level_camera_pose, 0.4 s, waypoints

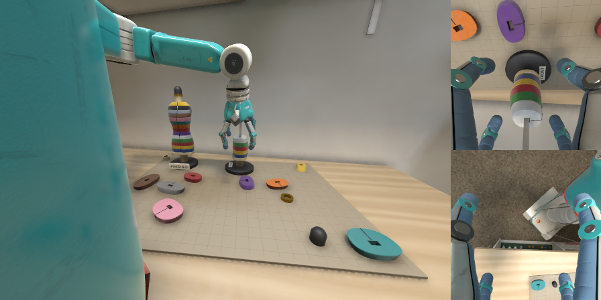R 319 -177 -143, -12 94 -33, -63 19 75, 126, tips 0 -73 123, 72 0 123, 0 72 123, -72 0 123. L 43 117 464, 8 95 31, -80 25 -55, 91, tips 0 52 123, 52 0 123, 0 -52 123, -52 0 123. Base. Head 56 18. Camera 262, 0 31 95, 100 0 0
R580456214488594467437519575126t500500500i500500500m500500500r500500500 L511529366508595531420525445091t500500500i500500500m500500500r500500500 B500500500 E500500

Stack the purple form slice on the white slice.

L515544351501600507429505430091 E499500
